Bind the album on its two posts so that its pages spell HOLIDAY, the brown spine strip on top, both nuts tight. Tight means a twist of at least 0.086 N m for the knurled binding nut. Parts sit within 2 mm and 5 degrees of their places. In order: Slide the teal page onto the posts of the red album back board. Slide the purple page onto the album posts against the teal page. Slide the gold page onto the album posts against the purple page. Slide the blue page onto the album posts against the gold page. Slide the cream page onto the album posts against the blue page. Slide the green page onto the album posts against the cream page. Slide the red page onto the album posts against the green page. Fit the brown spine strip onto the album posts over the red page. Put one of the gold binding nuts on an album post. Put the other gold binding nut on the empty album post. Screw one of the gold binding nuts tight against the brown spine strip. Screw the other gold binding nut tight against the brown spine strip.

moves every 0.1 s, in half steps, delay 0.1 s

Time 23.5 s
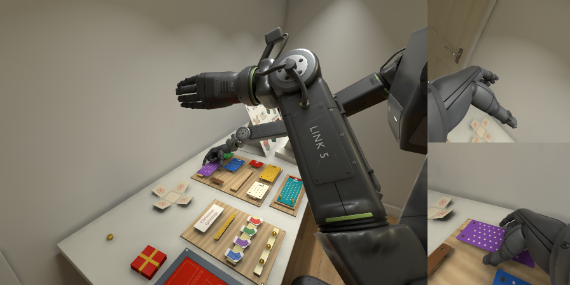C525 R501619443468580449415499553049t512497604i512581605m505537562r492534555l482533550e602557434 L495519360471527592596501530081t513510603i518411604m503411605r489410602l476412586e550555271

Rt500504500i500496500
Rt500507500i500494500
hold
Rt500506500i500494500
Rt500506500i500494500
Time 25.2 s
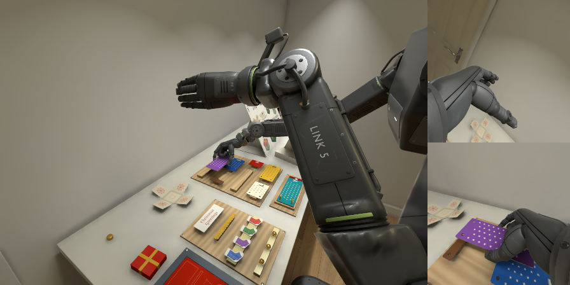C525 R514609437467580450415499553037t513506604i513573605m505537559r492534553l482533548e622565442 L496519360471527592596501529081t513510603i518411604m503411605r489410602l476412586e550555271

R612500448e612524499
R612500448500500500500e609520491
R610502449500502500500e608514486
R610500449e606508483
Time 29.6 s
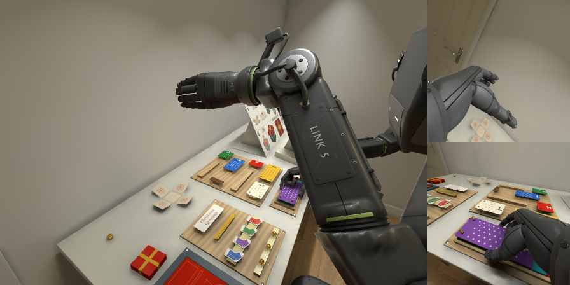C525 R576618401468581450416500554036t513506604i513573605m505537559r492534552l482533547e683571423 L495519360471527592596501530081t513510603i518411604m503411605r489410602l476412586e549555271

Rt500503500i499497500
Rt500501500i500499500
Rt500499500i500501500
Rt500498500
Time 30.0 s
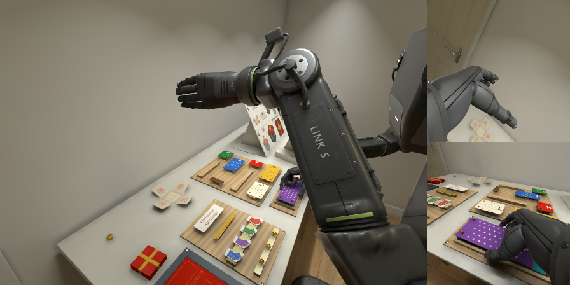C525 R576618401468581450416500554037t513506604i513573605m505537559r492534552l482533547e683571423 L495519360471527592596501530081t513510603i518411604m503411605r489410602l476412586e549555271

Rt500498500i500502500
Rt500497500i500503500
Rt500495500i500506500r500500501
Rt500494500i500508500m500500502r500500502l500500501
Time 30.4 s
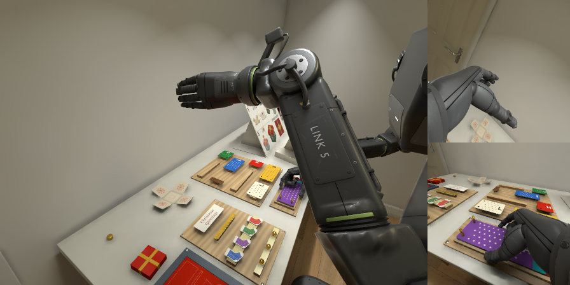C525 R576618401469581450416500554041t513503604i513576605m505537559r492534552l482533547e683571423 L496519360471527592596501530081t513510603i518411604m503411605r489410602l476412586e549555271

Ri500505500
Ri500501500m500500502r500500502l500500501
R502496499l500500501
R502472499t499500500m500500501l500500501
R501448504l500500501
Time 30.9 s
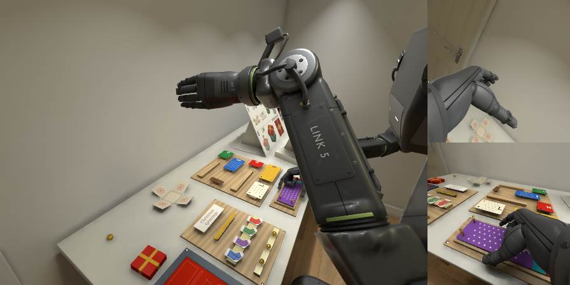C525 R576618401469581450416500554049t513498604i513581605m505537562r492534555l482533549e683571423 L495519360471527592596501530081t513510603i518411604m503411605r489410602l476412586e549555271

R493440526502500499500e494488538
R484450551503500498500
R473472582505500497500
R467490603506502498500
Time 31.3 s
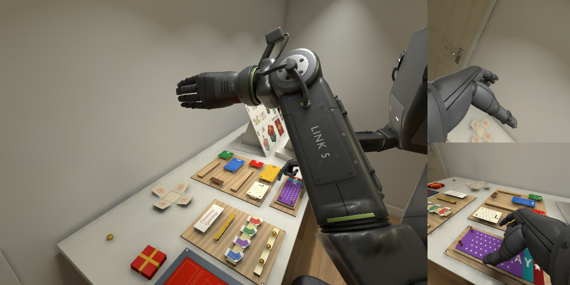C525 R574609405469582451416500554049t512498604i513581605m505537562r492534555l482533550e682569428 L496519360471527592596501530081t513510603i518411604m503411605r489410602l476412586e549555271

R464500612506502498500
R466506608506502498500
R472518588
R481528565504500499500
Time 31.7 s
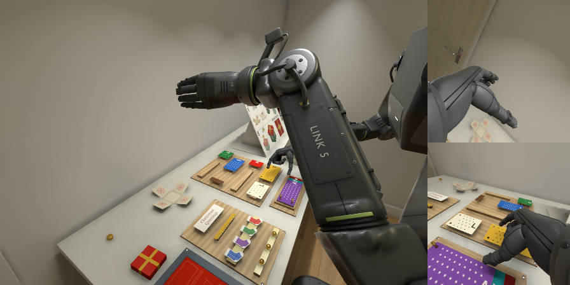C525 R568608424470584454416500554049t512498604i513581605m505537562r492534555l482533550e675565441 L495519360471527592596501530081t513510603i518411604m503411605r489410602l476412586e549555271

R490522535
hold
hold
hold
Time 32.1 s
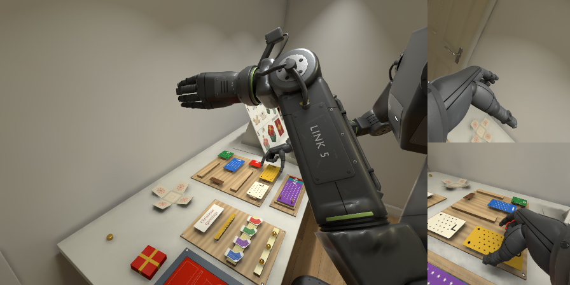C525 R565612433471585456416499554049t512498604i513581605m505537562r492534555l482533550e672564445 L496519360471527592596501530081t513510603i518411604m503411605r489410602l476412586e550555271

hold
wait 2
R501500497
hold
hold
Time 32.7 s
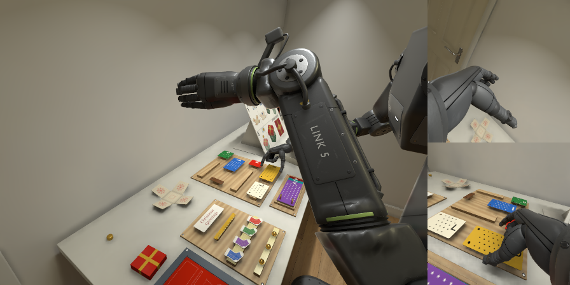C525 R565612433470585456416499554049t512498604i513581605m505537562r492534555l482533550e672564445 L496519360471527592596501530081t513510603i518411604m503411605r489410602l476412586e550555271

hold
R503512501500502500500
R504526502
R503532501
R503528501
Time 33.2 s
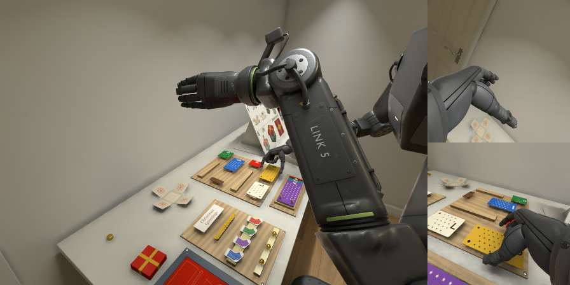C525 R565615433470585456416499555049t512498604i513581605m505537562r492534555l482533550e672565444 L496519360471527592596501530081t513510603i518411604m503411605r489410602l476412586e550555271

R503518501
hold
hold
Rt500505500i500496500
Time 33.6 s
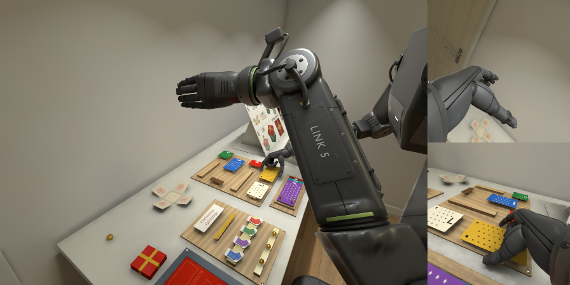C525 R565619433470585456417499555049t512498604i513581605m505537562r492534555l482533550e671565443 L496519360471527592596501530081t513510603i518411604m503411605r489410602l476412586e550555271

Rt500507500i500494500
Rt500507500i500494500
Rt500506500i500494500
Rt500506500i500494500
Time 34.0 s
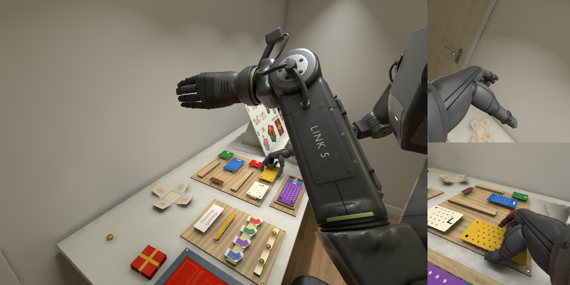C525 R565619433470585456417499555038t512505604i513574605m505537562r492534555l482533550e671565443 L496519360471527592596501530081t513510603i518411604m503411605r489410602l476412586e550555271

Rt500501500i500498500
Rt500503501i500496501m500500499
Rm500500498r500500499l501500499
R502494499t500504500i500496500r500500498
R502474499m500500498l500500498
R502454496
R510448479
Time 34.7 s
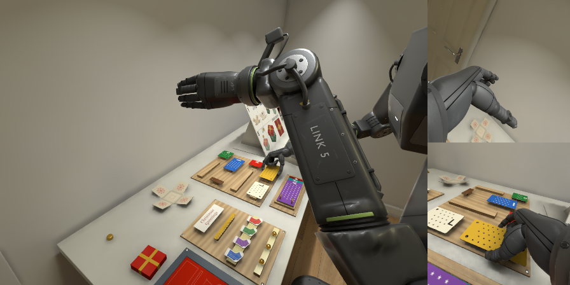C525 R565616433470585456417499555037t512505604i513573605m505537560r492534553l482533548e671565443 L496519360471527592596501530081t513510603i518411604m503411605r489410602l476412586e550555271

R521458455
R534476428
R541488409
R545496401e538516441
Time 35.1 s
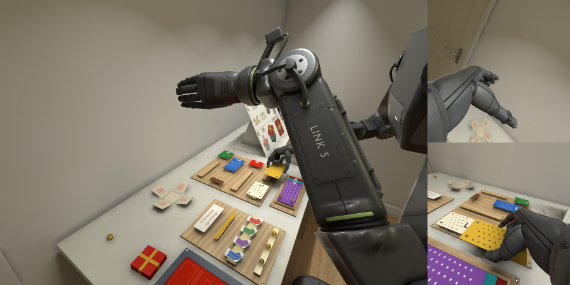C525 R569609424470585456417499555037t512505604i512573605m505537559r492534553l482533548e676565441 L496519360471527592596501530081t513510603i518411604m503411605r489410602l476412586e550555271

R544500404e537514440
R538500420499498498500e531510449
R530500440e524506456
R517500465e514502474
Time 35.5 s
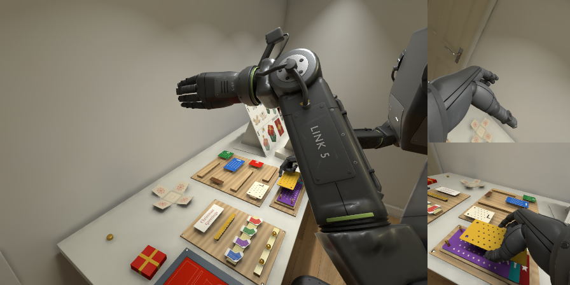C525 R576609408471585456416499555037t512505604i512573605m505537559r492534553l482533548e683568430 L496519360471527592596501530081t513510603i518411604m503411605r489410602l476412586e549555271

Re507500488
hold
hold
hold
hold
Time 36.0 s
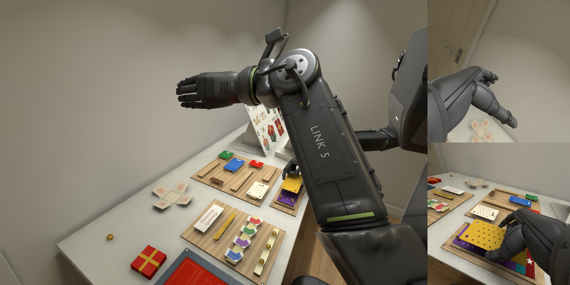C525 R578610405471585456416500555037t512505604i512573605m505537559r492534553l482533548e684568426 L495519360471527592596501530081t513510603i518411604m503411605r489410602l476412586e550555271

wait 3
R494502487
R485504474501500502500
R482506469
R484506472
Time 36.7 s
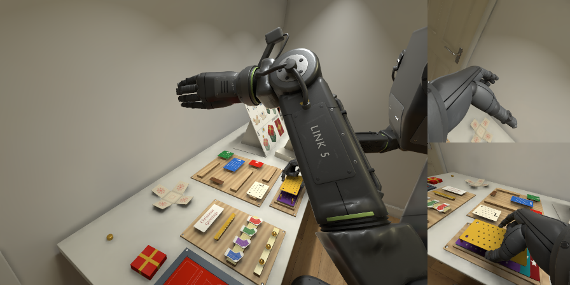C525 R576610402471585456416499554037t512505604i512573605m505537559r492534553l482533548e683570424 L496519360471527592596501530081t513510603i518411604m503411605r489410602l476412586e550555271

R492508481
R496510491
R501510497
R503508501
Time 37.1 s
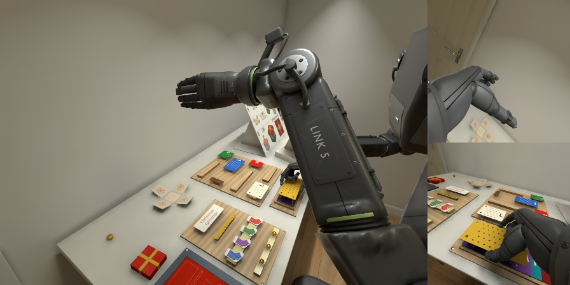C525 R574612399471585456416499554037t512505604i512573605m505537559r492534553l482533548e681572420 L495519360471527592596501530081t513510603i518411604m503411605r489410602l476412586e550555271

R504506502
hold
R501502502
R497502499
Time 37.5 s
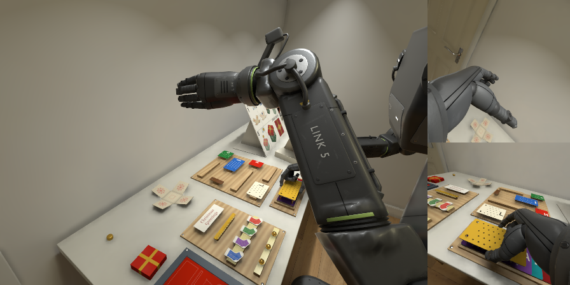C525 R574613399471585456416499554037t512505604i512573605m505537559r492534553l482533548e681572420 L495519360471527592596501530081t513510603i518411604m503411605r489410602l476412586e550555271

R498502497
R501502494
R505502497
R509502499
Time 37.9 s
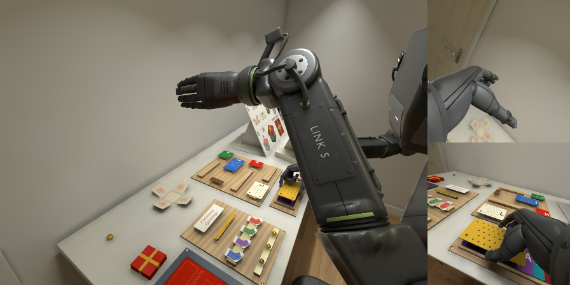C525 R574614399471585456416499554037t512505604i512573605m505537559r492534553l482533548e681572420 L495519360471527592596501530081t513510603i518411604m503411605r489410602l476412586e550555271

R506502501
R502504503
R499508503
R500514500
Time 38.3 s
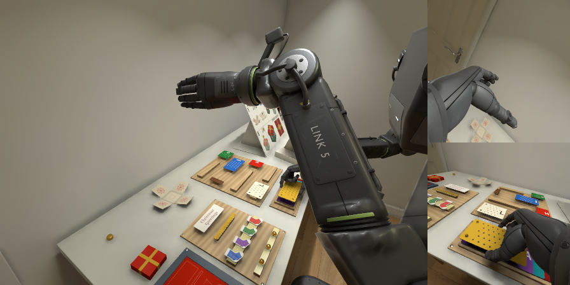C525 R574614399471585456416499554037t512506604i512573605m505537559r492534553l482533548e681572420 L496519360471527592596501530081t513510603i518411604m503411605r489410602l476412586e550555271

R502516499
R502516499
hold
hold
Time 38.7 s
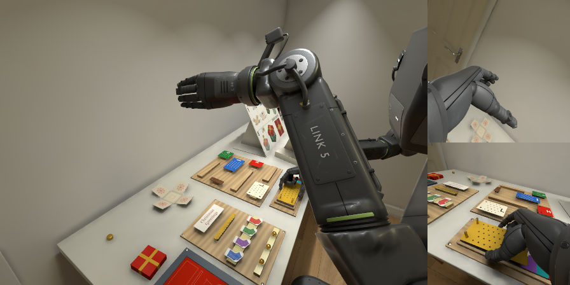C525 R574617399471585456416499554037t512505604i512573605m505537559r492534553l482533548e681572419 L495519360471527592596501530081t513510603i518411604m503411605r489410602l476412586e550555271

hold
Rt500503500i500497500
Rt500501500i500499500
Rt500499500i500501500
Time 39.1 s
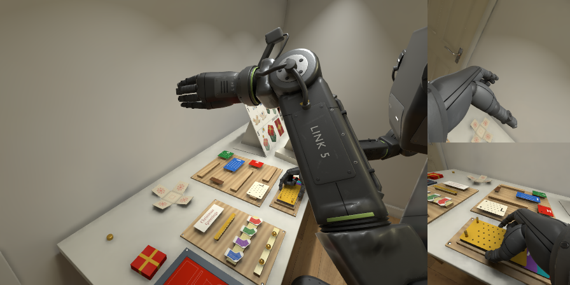C525 R574617399471585456416499554037t512505604i512573605m505537559r492534553l482533548e681572419 L496519360471527592596501530081t513510603i518411604m503411605r489410602l476412586e550555271

Rt500499500i500502500
Rt500498500i500502500
Rt500497500i500503500
R503500501t500494500i500505500
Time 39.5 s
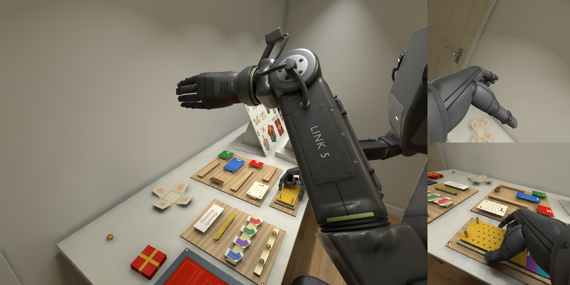C525 R574617399471585456416499554040t512504604i512575605m505537559r492534553l482533548e681572419 L495519360471527592596501530081t513510603i518411604m503411605r489410602l476412586e550555271

Ri500505500m500500502r500500501l500500501
Rr500500502
Rm500500502
R502494499l500500501
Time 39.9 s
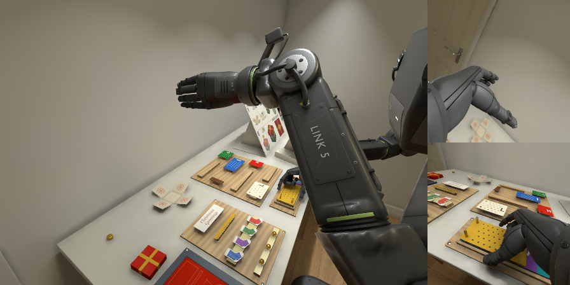C525 R574618399471585456416499554048t512498604i512580605m505537561r492534554l482533548e681572419 L495519360471527592596501530081t513510603i518411604m503411605r489410602l476412586e550555271

R502472499m500500501
R498448504l501500501
R480444525
R459456546498500501500e459504551
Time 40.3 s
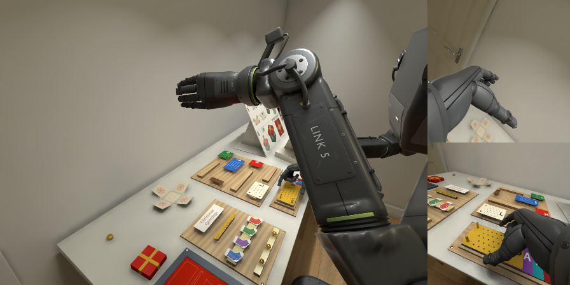C525 R574612399471585456416499555048t512498604i512580605m505537562r492534555l482533549e681572420 L496519360471527592596501530081t513510603i518411604m503411605r489410602l476412586e550555271

R438476569e439504564
R425490583497500502500e430502565
R420498589e425496561
R420500589497500502500e425492557
